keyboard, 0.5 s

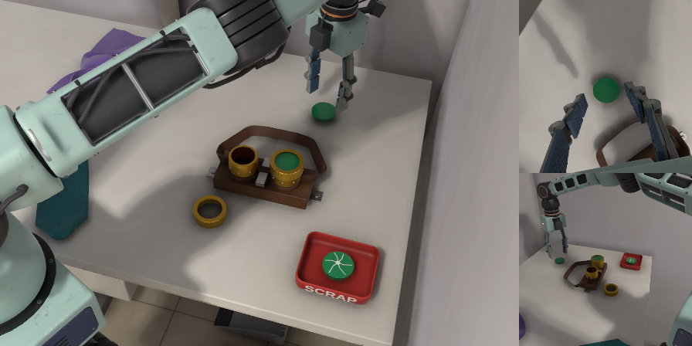R 137 756 852, -1 100 -1, 67 0 -74, 66. Base. Camera 816, 1 76 65, 100 -1 0

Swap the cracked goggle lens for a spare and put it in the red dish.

> a3 f22 s3
